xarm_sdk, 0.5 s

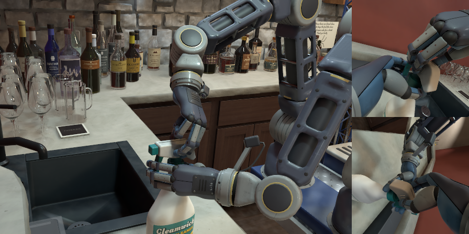R 663 25 253, 47 5 -88, -10 99 0, 18, tips 12 23 104, 18 54 105, 4 54 105, -9 36 46. L 675 22 215, 9 -96 -25, -98 -5 -17, 59, tips 13 -8 105, 18 -81 105, 3 -78 106, -11 -70 103. Camera 936 576 556, -40 -84 -36, -91 41 6
right.set_servo_cartesian([662.8, 24.8, 253.1, 179.8, 28.0, -174.3])
right.set_gripper_position(188)
right.move_thumb(12.1, 23.3, 104.3)
right.move_index(18.4, 53.7, 104.9)
right.move_middle(3.8, 53.8, 104.8)
right.move_ring(-8.7, 36.4, 46.4)
left.set_servo_cartesian([675.3, 21.9, 214.8, -145.4, -72.1, -120.6])
left.set_gripper_position(623)
left.move_thumb(12.8, -7.8, 104.8)
left.move_index(17.8, -80.6, 105.2)
left.move_middle(3.1, -78.3, 105.5)
left.move_ring(-10.8, -70.4, 102.6)

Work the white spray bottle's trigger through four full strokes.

right.set_servo_cartesian([662.9, 24.7, 253.2, 179.7, 28.0, -174.4])
right.set_gripper_position(35)
right.move_thumb(16.7, 54.6, 90.4)
right.move_index(17.0, 36.6, 98.0)
right.move_middle(4.1, 38.9, 97.9)
right.move_ring(-8.6, 36.4, 46.3)
left.set_servo_cartesian([674.8, 22.1, 215.0, -145.4, -72.1, -120.6])
left.set_gripper_position(294)
left.move_thumb(15.0, -44.6, 94.4)
left.move_index(17.3, -53.6, 102.9)
left.move_middle(3.9, -59.9, 102.9)
left.move_ring(-10.7, -65.9, 102.6)
